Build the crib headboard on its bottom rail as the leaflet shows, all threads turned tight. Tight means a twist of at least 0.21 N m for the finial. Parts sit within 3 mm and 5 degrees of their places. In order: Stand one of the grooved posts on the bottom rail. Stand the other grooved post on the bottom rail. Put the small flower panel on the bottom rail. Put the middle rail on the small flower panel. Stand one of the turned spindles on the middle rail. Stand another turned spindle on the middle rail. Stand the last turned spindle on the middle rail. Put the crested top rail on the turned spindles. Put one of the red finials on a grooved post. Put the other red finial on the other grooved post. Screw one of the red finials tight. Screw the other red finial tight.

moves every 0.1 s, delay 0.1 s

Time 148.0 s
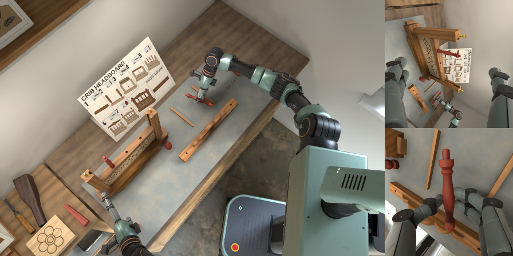C568 R511824410473586457522550584013t500484645i512514646m488514646e597772397 L444748279455557568468418548126t500575645i512426647m488426647e523774229

R473488437489488515500
R475487437490488515500
R475486436491488516500
R475485438491490517500
R474483438491491519500
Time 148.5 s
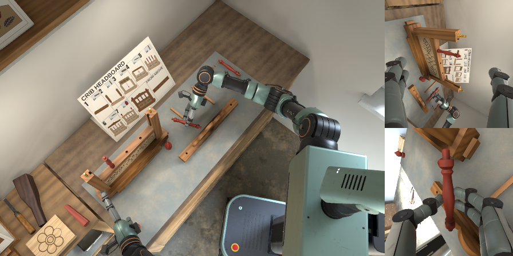C568 R497818377464568436489566575013t500484645i512514646m488514646e592783387 L444748279455558568468418548126t500575645i512426647m488426647e523774229

R473482440493493520500
R470479442494495521500
R467476445496497523500
R463473451498500525500
R458470457500504527500
